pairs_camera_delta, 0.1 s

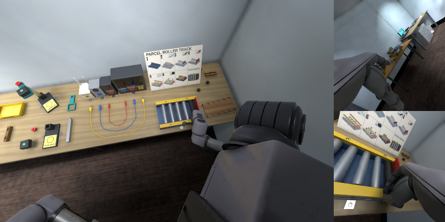R 182 58 887, -1 38 93, 24 -90 37, 21, tips 15 28 124, 22 63 125, 5 64 125, -12 43 55, -28 40 51. L -487 558 451, 4 75 66, 36 -62 69, 96, tips 15 12 123, 26 -105 124, 5 -106 125, -16 -106 122, -40 -102 103. Base. Head -60 68. Camera 924, 0 -38 -93

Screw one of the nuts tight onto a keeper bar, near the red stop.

R: position x=+0 y=+1 z=+1 rotation rx=-0.3 ry=+11.3 rz=+26.5 grip=-15 thumb thumb_x=+1 thumb_y=+11 thumb_z=-3 index index_x=+0 index_y=-4 index_z=-1 middle middle_x=+0 middle_y=-9 middle_z=-4 ring ring_x=+0 ring_y=-1 ring_z=+1 little little_x=+0 little_y=+0 little_z=+0 | L: position x=+0 y=+0 z=+0 rotation rx=+0.0 ry=+0.0 rz=-0.1 thumb thumb_x=+0 thumb_y=+0 thumb_z=+0 | base forward=+0 left=+0 turn_left=+0.0
